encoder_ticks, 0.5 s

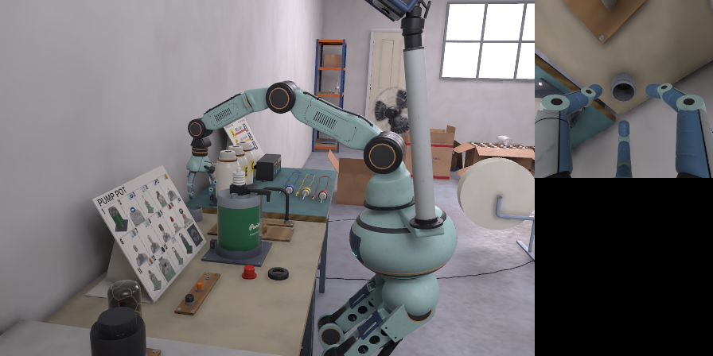R joints 21 50 59 2 57 -32, 605 -250 118, 7 -6 -100, 98 18 6, 71, tips 0 -43 147, 38 22 147, -38 22 147. Torso joints 231. Base. Camera 319 1403 582, 1 -97 -24, -100 -2 2
2289,2616,2714,2074,2701,1685,71,0,-43,147,38,22,147,-38,22,147,231,0,0,2048

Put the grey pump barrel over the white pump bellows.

2306,2766,2485,2091,2840,1627,71,0,-43,147,38,22,147,-38,22,147,231,0,0,2048
